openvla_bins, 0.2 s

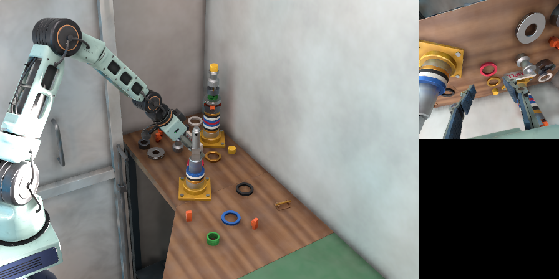R -58 28 1715, 45 52 73, -53 -49 69, 75. Base. Camera 1092, 4 -82 -57

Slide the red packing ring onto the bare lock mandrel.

135 130 138 127 129 129 139 128 128 128
